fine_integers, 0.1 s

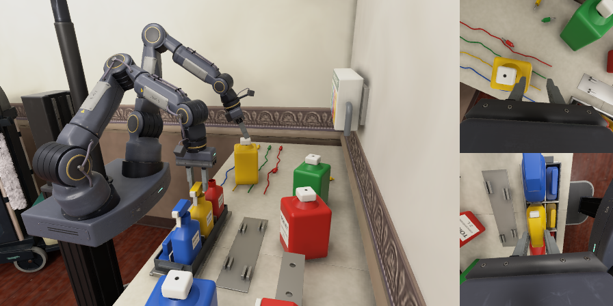R 385 -50 204, 0 -1 -100, -100 -3 0, 31. L 437 343 252, 35 13 -93, 35 -94 0, 43. Base. Camera 707 -747 593, -28 89 -35, 96 28 -4
38537,-4993,20360,22550,-21791,22,3104,43745,34286,25224,-29708,-5436,-5686,4312,0,0,0

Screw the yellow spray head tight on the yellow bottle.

38531,-4998,20384,22533,-21805,19,4603,43734,34281,25230,-29695,-5429,-5686,4312,-23,-4,-2
